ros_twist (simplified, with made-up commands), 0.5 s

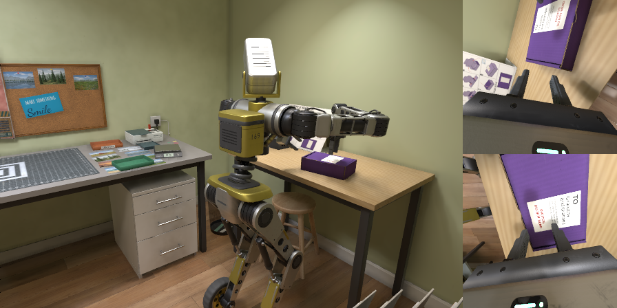R 465 -97 124, 0 4 -100, 99 16 0, 46. L 393 72 137, 77 -22 -60, -63 -11 -77, 43. Base. Camera -828 -871 531, 61 74 -29, 78 -63 1

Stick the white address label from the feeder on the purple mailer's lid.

right_twist: {linear: {x: -0.005, y: -0.126, z: 0.140}, angular: {x: 0.38, y: 0.07, z: 0.00}}
right_gripper: {position: 0.080}
left_twist: {linear: {x: 0.000, y: 0.000, z: 0.000}, angular: {x: 0.00, y: 0.00, z: 0.00}}
left_gripper: {position: 0.080}
cmd_vel: {linear: {x: 0.000, y: 0.000}, angular: {z: 0.000}}
